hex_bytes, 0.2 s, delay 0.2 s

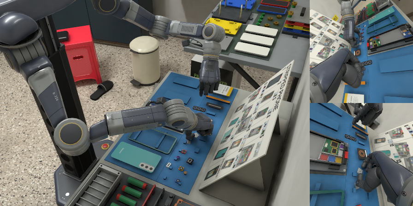R 113 833 729, 2 100 2, 77 -3 64, 9, tips 17 30 106, 18 65 108, 6 43 74, -9 40 66, -21 39 60. L 149 785 905, -9 99 -4, 12 5 99, 0, tips 21 -44 80, 18 -47 124, 6 -43 74, -10 -40 66, -22 -39 60. Base. Camera 834, -3 67 74, 100 5 0

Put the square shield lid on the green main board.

80A80480B800800800E6F800800800800800800800800800800800800800800800800800800800800800FFF800800800800800800800800800800800800800800800800800800
